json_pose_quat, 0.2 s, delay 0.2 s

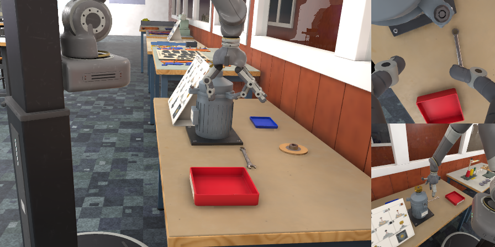R 505 -128 201, 4 3 -100, 63 -78 0, 65, tips 0 -55 176, 30 122 160, 0 33 162, -30 125 157. Base. Camera -317 -1035 488, 55 77 -31, 82 -57 4
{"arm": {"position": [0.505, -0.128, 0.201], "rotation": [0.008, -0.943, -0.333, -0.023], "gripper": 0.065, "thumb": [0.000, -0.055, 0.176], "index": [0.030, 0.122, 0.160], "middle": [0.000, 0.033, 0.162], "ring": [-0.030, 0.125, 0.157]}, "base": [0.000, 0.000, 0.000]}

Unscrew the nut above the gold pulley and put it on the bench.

{"arm": {"position": [0.499, -0.096, 0.237], "rotation": [0.004, -0.957, -0.289, -0.015], "gripper": 0.039, "thumb": [0.000, -0.036, 0.158], "index": [0.030, 0.124, 0.157], "middle": [0.000, 0.023, 0.160]}}
